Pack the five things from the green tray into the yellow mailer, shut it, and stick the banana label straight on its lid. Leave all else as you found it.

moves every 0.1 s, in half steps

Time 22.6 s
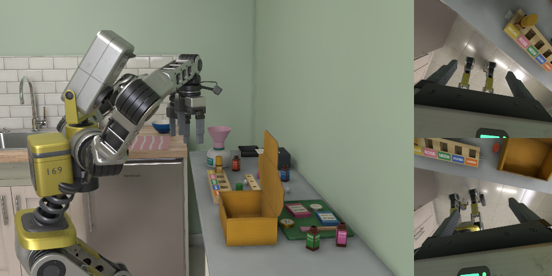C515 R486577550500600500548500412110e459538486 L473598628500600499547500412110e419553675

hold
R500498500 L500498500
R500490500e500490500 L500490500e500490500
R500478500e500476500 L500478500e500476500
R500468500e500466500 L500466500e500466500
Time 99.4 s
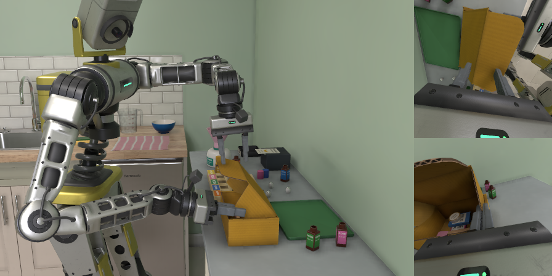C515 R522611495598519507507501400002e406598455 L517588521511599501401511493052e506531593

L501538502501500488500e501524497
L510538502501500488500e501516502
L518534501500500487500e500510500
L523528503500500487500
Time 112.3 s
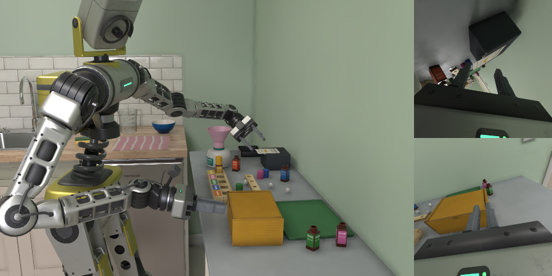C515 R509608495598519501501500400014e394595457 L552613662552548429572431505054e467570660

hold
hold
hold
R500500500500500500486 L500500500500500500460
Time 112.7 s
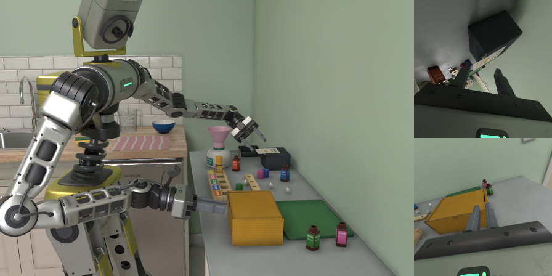C515 R509608495598519502501500400014e394595457 L553613661552549430572431505053e467570660

L500500500500500500460
L501500502500500500460
hold
L504506498500498500500
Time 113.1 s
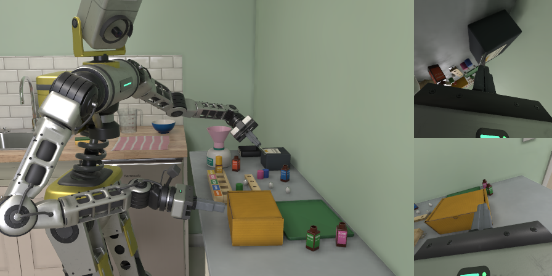C515 R509608495598519502501500400000e394595457 L552613662552548429572431505000e467570660

hold
R503498503497498503500 L504500498
R509496505493492508500 L508486498
R516492510488484512500 L515474500
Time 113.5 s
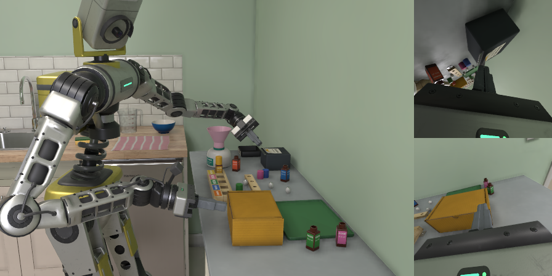C515 R510608496597523505506497400000e396594453 L554611661552548430572431506000e467570660

R519486513482476517500 L519470502
R520486515477472522500 L521476503501500497500
R523486516476472524500 L521482502501500493500
R525488517476472524500 L515484500499500489500
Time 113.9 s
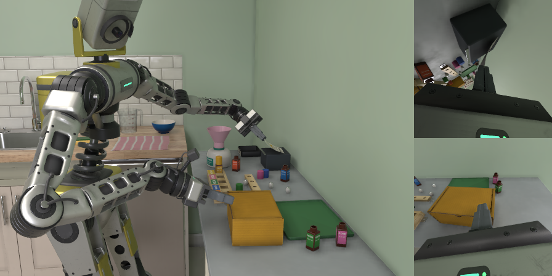C515 R515605499590540518527483405000e414586438 L558606662554547430570428505000e471567659

R525490517476470524500 L509484500500500487500
R527494516476470524500 L506478499502500481500
R529496515476472524500 L502468499502500475500
R529496515476472524500 L503456483501500478500e458508519
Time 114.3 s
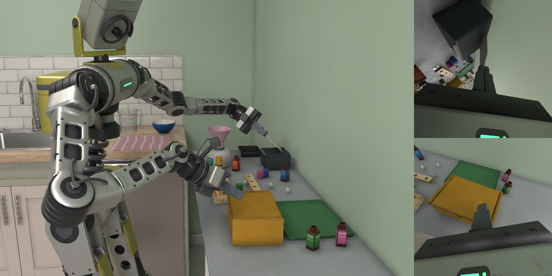C515 R521603502576559527551473418000e432577432 L559600661560539430558418504000e467569660

R530496517477470526500 L505444454501500488500
R531496514479470525500 L504446423500502496500
R531496514478470523500 L498456404498502496500
R531498514476470524500 L489468395498502496500
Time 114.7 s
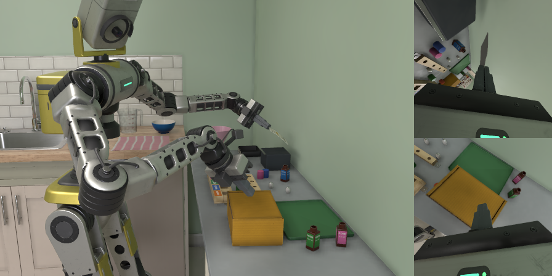C515 R528603506557577530572471437000e448571434 L559589644561537430554416504000e457570665

R531496514476470524500 L479476393500502496500
R531496514475472522500 L473484394
R530496513475472522500 L468492393498502496500e468496512
R529496511476470524500 L465496395498502496500e476496509
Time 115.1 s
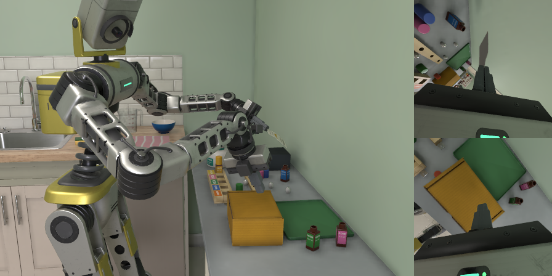C515 R535602508535590524589476460000e464567443 L553587620562535430552415503000e449570667

R529496511476470524500 L462500394501502497500e483498506
R529494511477472522500 L465502395500502496500e493498503
R528494509477472522500 L467508394500504496500
R528494507475472522500 L467510396500504496500
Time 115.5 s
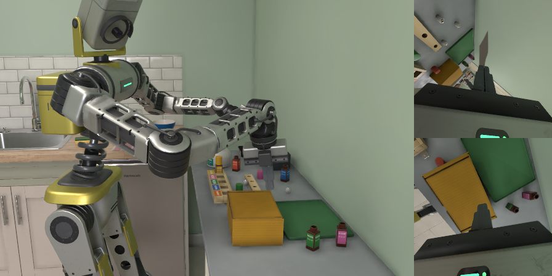C515 R541601511514598513598488484000e478560455 L546588597561534429550413502000e447570668

R527494505477472522500 L469510395
R524496504480476518500 L468512393498502496500
R519498502486484513500 L470512393500502496500
R510498502493492508500 L470512393500502496500
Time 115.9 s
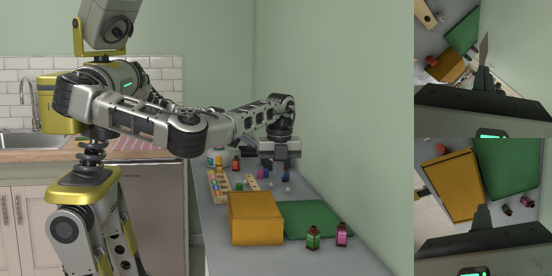C515 R546600512500600501600500501000e487554468 L539590574561532428547412501000e451576663

R504498498496496502500 L471510394
R500500500 L472512396501500497500
L474512395
L472514396501500497500
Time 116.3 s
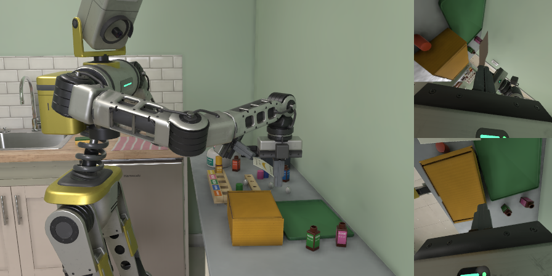C515 R546600512500600500600500502000e488553469 L533593550562531427546411501000e452595644

L472514396
L472516396501502497500
L473514398
L478510413
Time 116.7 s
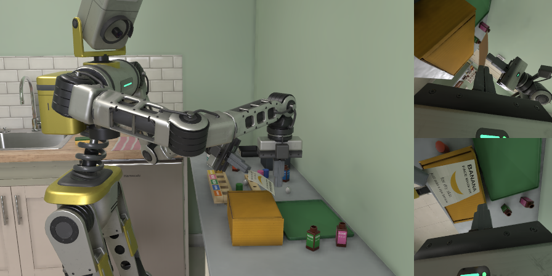C515 R546600511500600500600500502000e488553469 L527596528561530427545410500000e450606621

L484508437
L490506463
L496502486499500498500
hold
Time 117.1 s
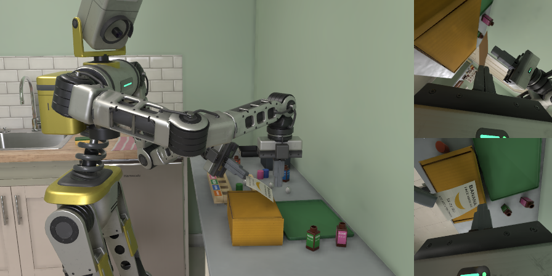C515 R546600512500600500600500502000e488553469 L525597521562530427544410501000e448608612

hold
hold
L500500500
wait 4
L498508501494496501500
L496516500487492500500
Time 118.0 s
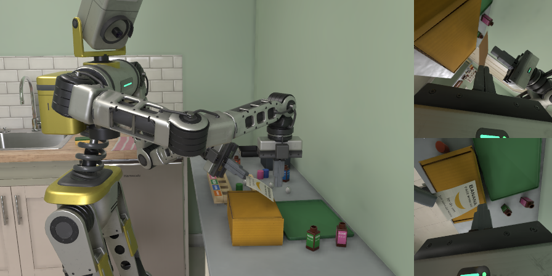C515 R546600512500600500600500502000e488553469 L525597521562529427544410501000e447608612

L492520502484490499500
L492520502484490499500
L492520502486490504500
L492520502491494509500e474502492
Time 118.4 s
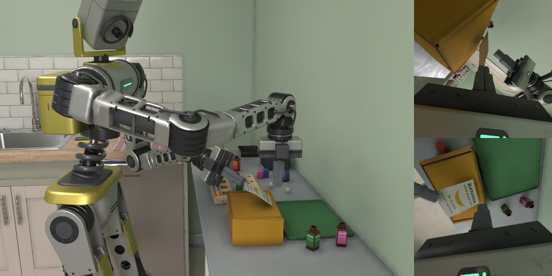C515 R546600512500600500600500502000e488553469 L523602521568520429544412516000e437610609

L493516499499498512500e496500500
R498502501 L494514501507502515500e512498503
R490514507 L494510501508506518500e521498503
R480526514 L496510500508506518500e526498503
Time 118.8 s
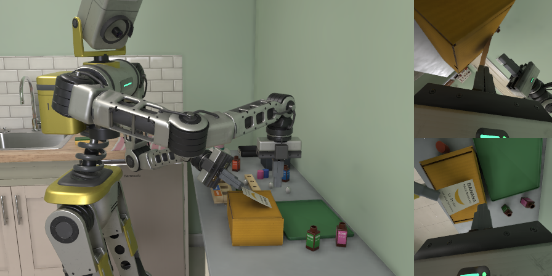C515 R545601512500600500600500502000e487554469 L522605521564529429553417514000e438610609

R472536522500502500500 L497512499508506518500e527496501
R469538523 L497512499509506520500
R475536518 L498514501509506520500
R485532511 L500514500508508518500
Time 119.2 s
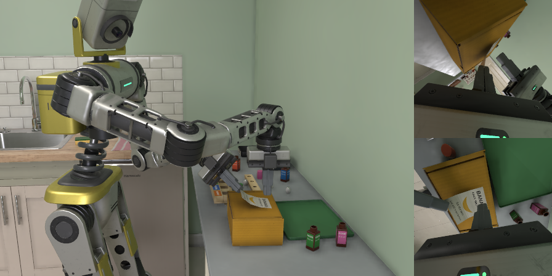C515 R539609516500600500600500501000e485559468 L521608521556542429565425506000e443609609

R492528506 L503514501507508515500
R495524503 L503510501506506513500
R498522501 L500504500
R502518499
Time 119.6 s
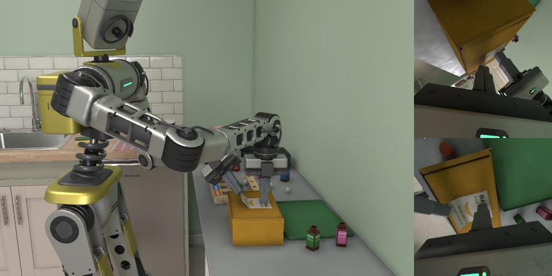C515 R538615517500600500600500501000e485562468 L521610521549550428572431500000e448608610

R500510500
hold
L500500500
hold
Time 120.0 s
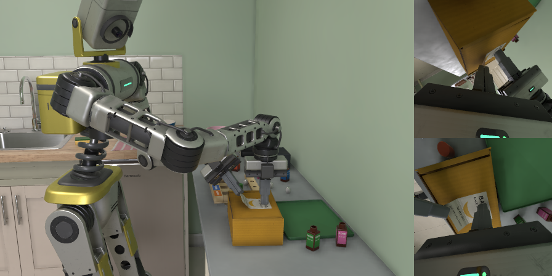C515 R538615517501600500600499501000e484562468 L521610521549550428572431500000e448608609

L500500500500500500512
hold
hold
hold
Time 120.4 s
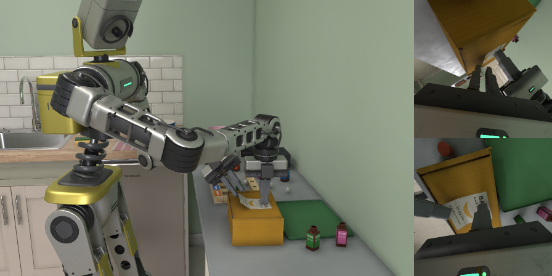C515 R538615517501600500600499501000e484562468 L521610521549550428572430500012e448608609

L498498501
L495494509
L490490518
L487486524
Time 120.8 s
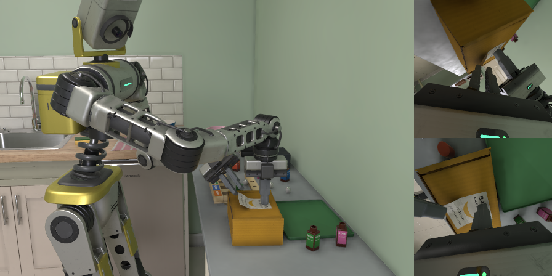C515 R538615517501600500600499501000e484562468 L520608523549550428572430500012e447608611

L485486525
L482492528
R500504500 L479498532
R496492500 L472510539
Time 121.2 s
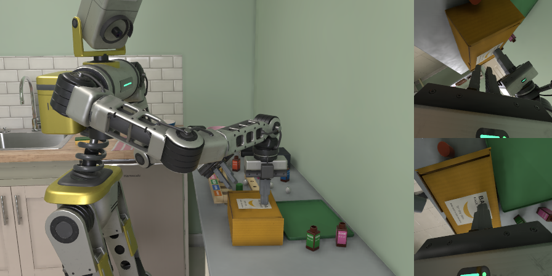C515 R538615517501600500600499501000e484562469 L516607530549550428572430500012e444608616

R489482501 L467518544e461494553
R475480498 L471518538e465492549
R462492498 L479514527
R469506499 L489508514
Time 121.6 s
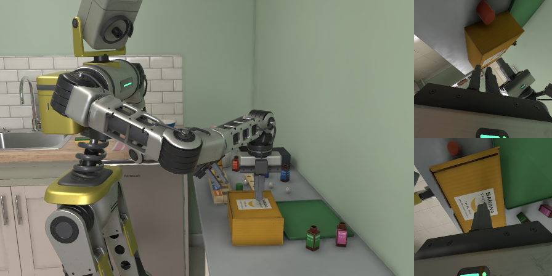C515 R533612517501600500600499501000e483563465 L510610538549550428572430500012e436607626

R483514501
R494518501
R497518499
hold
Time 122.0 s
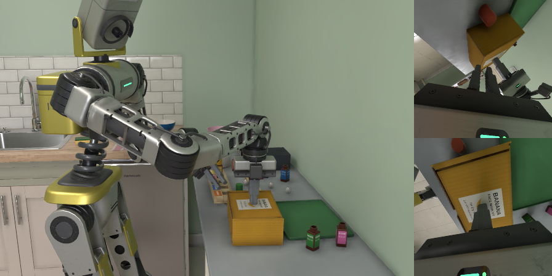C515 R530615517501600500600499501000e482564464 L509610538549550428572430500012e436606627

hold
R493490499
R482476499
R469474499
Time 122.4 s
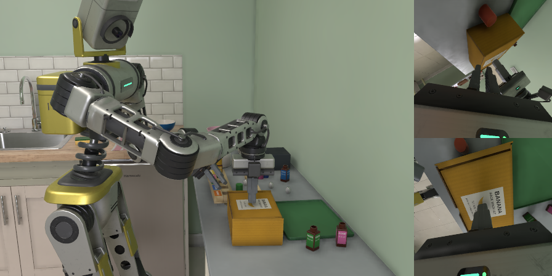C515 R529613517500600500600500501000e481564463 L509610538549550428572431500012e436606627

R461488501
R471508500
R489520501
R498522501
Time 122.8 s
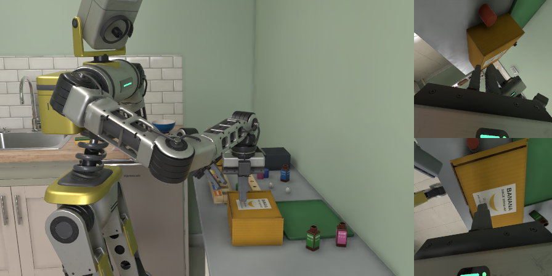C515 R523614517501600500600499501000e479565460 L509610538549550428572430500012e436606627

R500520500
R500514500
R500504500
R500494500
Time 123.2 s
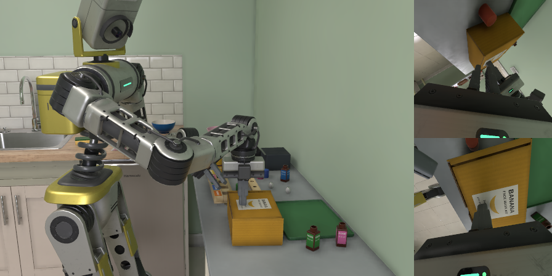C515 R523616517501600500600499501000e479566460 L509610538549550428572430500012e436606627

R500484500
R500484500
R500492500
hold
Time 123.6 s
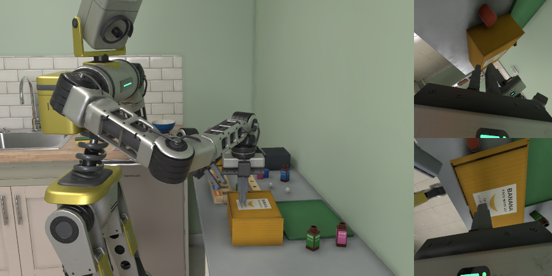C515 R523613517500600500600500501000e479565460 L509610538549550428572430500012e436606627

hold
R499480498500500500540e505484496 L500500500500500500540
R496458491500500500540 L500500500500500500540
R486444469500500500540 L500500500500500500538
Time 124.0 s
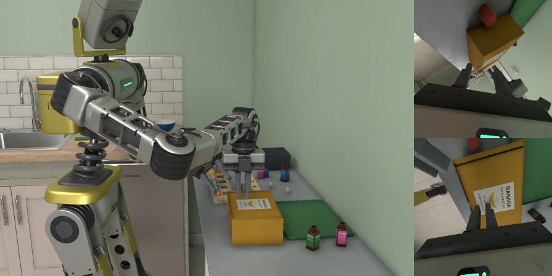C515 R523609516501600500600499501027e480563459 L510610538549550428572430500052e436606627

R477440449501500502540
R472442434500500500530e474462439
R468450431e468454435
R474464444 L500500500
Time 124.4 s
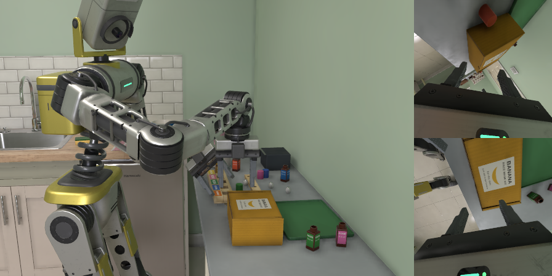C515 R517597503501600500600499501070e474555446 L509610538549550428572431500070e436607627

R483476464
R492488484499500503500
R497496495
hold
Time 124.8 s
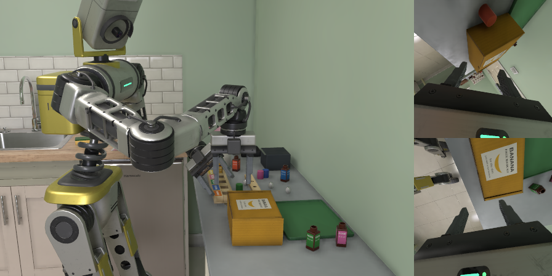C515 R514593498500600500600500501070e471553442 L509610538549550428572430500070e436606627

hold
hold
hold
hold
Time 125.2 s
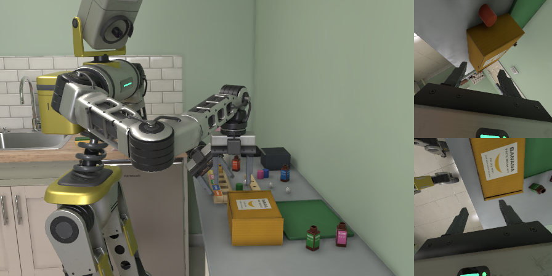C515 R514593498500600500600500501070e471553442 L509610538549550428572430500070e436606627

hold
hold
hold
hold
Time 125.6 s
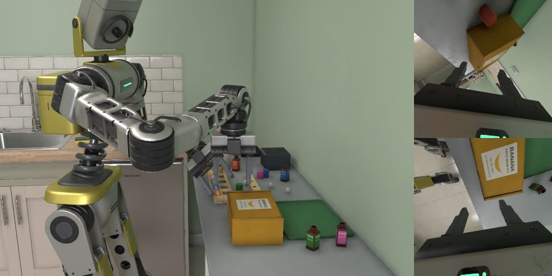C515 R514593498500600500600500501070e471553442 L509610538549550428572430500070e436606627

done
